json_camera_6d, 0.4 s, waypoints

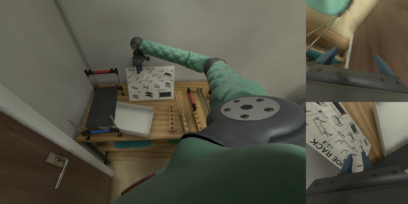R -104 -243 933, 0 64 77, -37 71 -60, 28. L -298 755 613, -26 24 94, -90 30 -32, 110. Base. Head -38 50. Camera 1653, 0 -64 -77
{"right": {"position": [-0.104, -0.243, 0.933], "rotation": [0.930, 0.285, -0.232, -0.367, 0.712, -0.598], "gripper": 0.028}, "left": {"position": [-0.298, 0.755, 0.613], "rotation": [0.361, 0.923, -0.134, -0.897, 0.304, -0.321], "gripper": 0.110}, "base": [0.000, 0.000, 0.000], "head": [-0.667, 0.870]}

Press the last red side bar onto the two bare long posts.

{"right": {"position": [0.028, -0.190, 0.968], "rotation": [0.759, 0.495, -0.422, -0.651, 0.580, -0.490], "gripper": 0.028}, "left": {"position": [-0.299, 0.755, 0.614], "rotation": [0.361, 0.923, -0.135, -0.897, 0.304, -0.322], "gripper": 0.110}, "base": [0.000, 0.000, 0.000], "head": [-0.664, 0.869]}
